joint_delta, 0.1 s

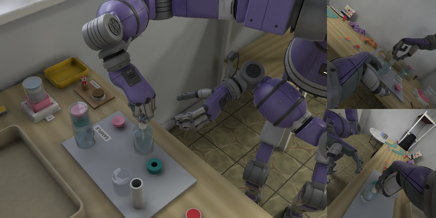R joints 53 82 -8 96 116 -84 -61, 434 -391 144, 0 0 -100, 34 94 0, 6, tips 16 35 124, 24 56 126, 6 57 126, -10 43 56. L joints 63 -17 -95 99 -39 -82 146, 320 -338 89, 33 -89 -31, -94 -35 0, 68, tips 15 -5 125, 21 -88 125, 4 -89 125, -12 -89 122. Torso joints 310. Base. Camera 959 -62 769, -63 -32 -70, -45 89 0

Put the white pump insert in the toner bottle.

R461503506500501528480494t501514495i499493498m500492497r500500500 L500500500500500500500501t500500500i500500500m499500500r500500500
